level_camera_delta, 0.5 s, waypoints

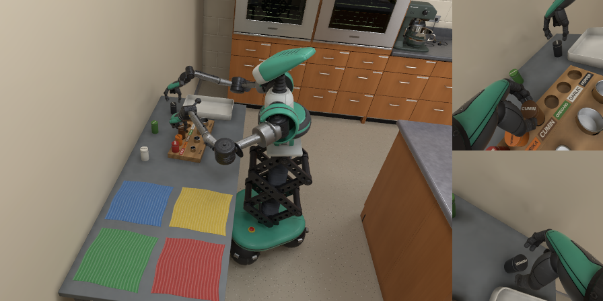R -259 1087 1852, 1 100 0, -98 1 22, 59, tips 15 10 125, 24 84 126, 6 84 125, -10 41 66, -22 40 59. L -179 1088 1553, 14 97 22, 84 0 -54, 33, tips 14 -22 124, 23 -70 125, 6 -70 126, -11 -43 56, -22 -42 51. Base. Camera 1190, 4 62 78, 100 -7 0

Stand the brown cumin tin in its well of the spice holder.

R500500500t500500500i500500500m500500500r500500500l500500500 L500510500500500500485t501483496i499508498m500509497r500500500l500500500 B500500500
